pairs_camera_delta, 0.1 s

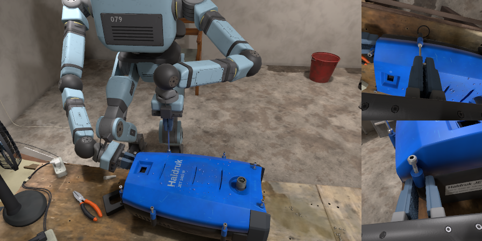R -166 148 908, 95 31 1, -18 57 -80, 15. L -40 14 859, 1 82 58, 99 5 -9, 3. Camera 742, -1 -82 -57

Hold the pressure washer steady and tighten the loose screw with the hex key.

R: position x=+0 y=+0 z=+0 rotation rx=-0.1 ry=+0.0 rz=+0.0 grip=-15 | L: rotation rx=+0.0 ry=+1.6 rz=+1.1 grip=-3
